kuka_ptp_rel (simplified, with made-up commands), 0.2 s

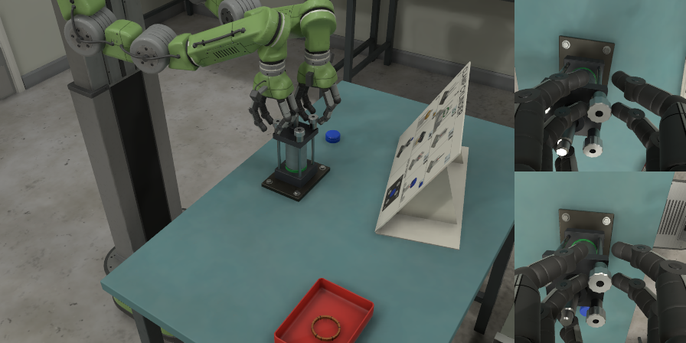R joints -18 6 61 44 122 145 -46, 541 -46 190, -1 0 -100, -99 -11 1, 22, tips 18 -19 146, 18 19 146, -18 20 147, -18 -20 147. L joints -16 26 36 49 124 142 -34, 602 53 189, 1 0 -100, 99 11 1, 21, tips 18 18 147, 18 -19 146, -18 -21 147, -18 20 147. Torso joints 841. Base. Camera 1224 -984 935, -49 62 -61, 81 59 -5

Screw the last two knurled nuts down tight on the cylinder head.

R: PTP_REL {A1 0.01, A2 -0.24, A3 0.31, A4 0.03, A5 0.07, A6 -0.29, A7 -1.88}
R: GRIP(8.2)
R: SET_thumb({thumb_x 0.0, thumb_y 1.8, thumb_z -2.9})
R: SET_index({index_x 0.0, index_y -6.5, index_z -4.8})
R: SET_middle({middle_x 0.0, middle_y -6.3, middle_z -4.8})
R: SET_ring({ring_x 0.0, ring_y 6.9, ring_z -5.5})
L: PTP_REL {A1 -0.10, A2 -0.49, A3 0.15, A4 0.76, A5 -0.22, A6 0.16, A7 2.01}
L: GRIP(10.8)
L: SET_thumb({thumb_x 0.0, thumb_y -1.4, thumb_z -2.9})
L: SET_index({index_x 0.0, index_y 4.5, index_z -3.8})
L: SET_middle({middle_x 0.0, middle_y 4.5, middle_z -3.6})
L: SET_ring({ring_x 0.0, ring_y -4.4, ring_z -3.8})
